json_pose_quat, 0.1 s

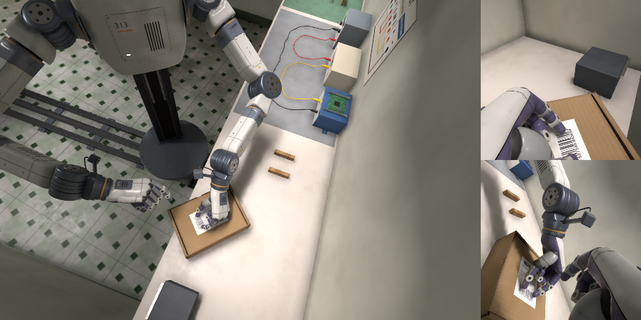R 587 -121 1004, 44 28 -85, 5 94 34, 48, tips 15 4 124, 15 89 125, 7 44 74, -10 40 66, -21 39 60. L 662 -11 894, 5 -62 -79, -100 -8 -1, 15, tips 15 -25 124, 15 -68 125, 6 -43 75, -10 -40 66, -22 -39 60. Base. Camera 831 -33 1720, -36 26 -90, 39 91 10
{"right": {"position": [0.587, -0.121, 1.004], "rotation": [0.220, 0.064, 0.960, 0.161], "gripper": 0.048, "thumb": [0.015, 0.004, 0.124], "index": [0.015, 0.089, 0.125], "middle": [0.007, 0.044, 0.074], "ring": [-0.010, 0.040, 0.066], "little": [-0.021, 0.039, 0.060]}, "left": {"position": [0.662, -0.011, 0.894], "rotation": [0.220, 0.693, -0.642, 0.242], "gripper": 0.015, "thumb": [0.015, -0.025, 0.124], "index": [0.015, -0.068, 0.125], "middle": [0.006, -0.043, 0.075], "ring": [-0.010, -0.040, 0.066], "little": [-0.022, -0.039, 0.060]}, "base": [0.000, 0.000, 0.000]}

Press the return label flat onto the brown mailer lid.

{"right": {"position": [0.587, -0.121, 1.003], "rotation": [0.219, 0.065, 0.960, 0.161], "middle": [0.006, 0.043, 0.074], "little": [-0.021, 0.039, 0.059]}, "left": {"position": [0.662, -0.025, 0.889], "rotation": [0.222, 0.694, -0.642, 0.238], "gripper": 0.017, "index": [0.014, -0.070, 0.126], "middle": [0.006, -0.043, 0.074], "little": [-0.021, -0.039, 0.060]}}
